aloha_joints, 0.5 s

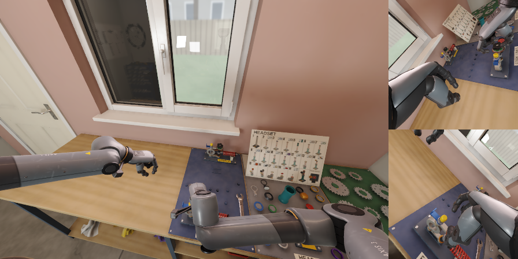R joints 51 37 -88 125 12 -84 91, 410 53 148, 0 1 -100, 97 24 1, 22, tips 17 20 110, 26 73 111, 6 43 73, -13 40 64. L joints 41 105 -61 135 85 -27 2, 469 268 231, 0 -1 -100, -73 68 -1, 3, tips 17 -32 123, 25 -60 125, 6 -44 75, -13 -40 66. Torso joints 762. Base. Camera 138 14 728, 81 12 -58, 15 -99 0
[0.711, 1.832, -1.063, 2.355, 1.491, -0.473, 0.042, 0.03, 0.017, -0.032, 0.123, 0.025, -0.060, 0.125, 0.006, -0.044, 0.075, -0.013, -0.040, 0.066, 0.884, 0.639, -1.530, 2.185, 0.209, -1.461, 1.595, 0.22, 0.017, 0.020, 0.110, 0.026, 0.073, 0.111, 0.006, 0.043, 0.073, -0.013, 0.040, 0.064, 0.762, 0.000, 0.000, 0.000]

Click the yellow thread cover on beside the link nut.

[0.713, 1.835, -1.061, 2.358, 1.492, -0.474, 0.043, 0.04, 0.017, -0.033, 0.123, 0.025, -0.060, 0.125, 0.006, -0.044, 0.075, -0.013, -0.040, 0.066, 0.914, 1.068, -1.428, 2.456, 0.359, -1.236, 1.394, 0.33, 0.017, 0.014, 0.109, 0.027, 0.080, 0.111, 0.006, 0.043, 0.074, -0.013, 0.041, 0.067, 0.761, 0.000, 0.000, 0.000]
